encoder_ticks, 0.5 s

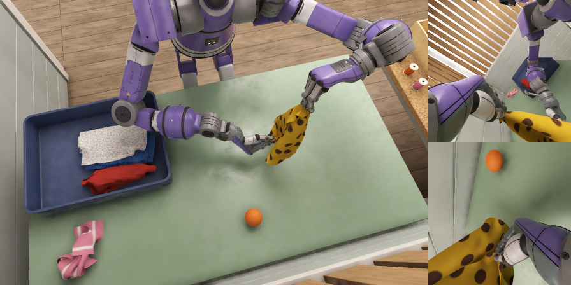R joints 64 35 -63 116 44 -33 149, 455 106 123, 8 99 13, 54 7 -84, 0, tips 14 41 125, 20 50 125, 3 47 126, -13 47 121. L joints 100 54 -32 103 120 -80 -50, 470 147 392, 32 -39 -87, 15 92 -36, 0, tips 14 -44 124, 23 -51 126, 3 -48 126, -12 -47 121. Torso joints 406. Base. Camera 766 -184 1040, -36 10 -93, 25 97 1
2773,2441,1326,3364,2547,1676,3740,0,14,41,125,20,50,125,3,47,126,-13,47,121,3183,2662,1685,3216,3415,1134,1479,0,14,-44,124,23,-51,126,3,-48,126,-12,-47,121,406,0,0,2048

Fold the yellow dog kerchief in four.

2749,2492,1346,3420,2452,1673,3700,0,18,67,114,19,34,119,5,39,121,-13,47,121,3183,2662,1685,3217,3415,1134,1479,0,18,-72,111,19,-32,117,5,-38,121,-12,-47,121,406,0,0,2048
